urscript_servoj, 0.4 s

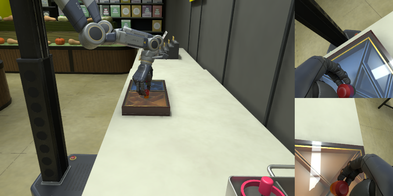R joints -9 37 -35 44 12 -97 159, 472 -85 82, 15 20 -97, -56 -79 -25, 24, tips 15 27 124, 24 67 125, 6 64 125, -10 43 56, -22 42 51. L joints -23 38 33 43 -17 -98 -173, 474 144 83, 26 3 -97, 96 12 26, 23, tips 15 -27 124, 24 -65 125, 5 -66 125, -10 -43 56, -22 -42 51. Torso joints 795. Base. Camera 502 -1108 445, -2 93 -36, 100 3 1
servoj([-0.1497, 0.6385, -0.6174, 0.7761, 0.2161, -1.6967, 2.7740]) # right
rq_move(191) # right
set_thumb([0.015, 0.027, 0.124]) # right
set_index([0.024, 0.067, 0.125]) # right
set_middle([0.006, 0.064, 0.125]) # right
set_ring([-0.010, 0.043, 0.056]) # right
set_little([-0.022, 0.042, 0.051]) # right
servoj([-0.4035, 0.6562, 0.5779, 0.7418, -0.2988, -1.7051, -3.0117]) # left
rq_move(193) # left
set_thumb([0.015, -0.027, 0.124]) # left
set_index([0.024, -0.065, 0.125]) # left
set_middle([0.005, -0.066, 0.125]) # left
set_ring([-0.010, -0.043, 0.056]) # left
set_little([-0.022, -0.042, 0.051]) # left
set_torso([0.795])
set_base([0.000, 0.000, 0.0000])

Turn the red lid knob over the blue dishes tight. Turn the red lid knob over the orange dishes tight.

servoj([-0.1632, 0.6502, -0.5619, 0.7465, 0.2447, -1.6992, 2.9125]) # right
rq_move(231) # right
set_thumb([0.018, 0.043, 0.120]) # right
set_index([0.022, 0.057, 0.123]) # right
set_middle([0.006, 0.061, 0.124]) # right
set_little([-0.021, 0.042, 0.051]) # right
servoj([-0.1765, 0.6085, -0.0177, 0.7482, 0.0634, -1.7349, -3.0107]) # left
rq_move(233) # left
set_thumb([0.014, -0.042, 0.120]) # left
set_index([0.023, -0.060, 0.124]) # left
set_middle([0.006, -0.060, 0.123]) # left
set_little([-0.022, -0.041, 0.051]) # left
set_base([0.000, 0.000, -0.0002])
